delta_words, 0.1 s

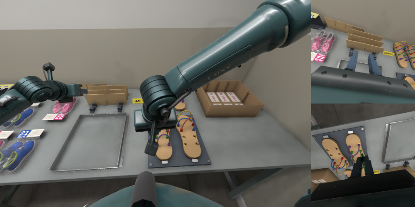R -6 344 248, -5 96 28, -99 -2 -13, 10. L -344 324 455, 2 60 80, 100 -5 2, 31. Base. Camera 540, 0 66 75, 100 0 0

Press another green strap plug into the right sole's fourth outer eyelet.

R right 0 close 10 L right 0 B500497500
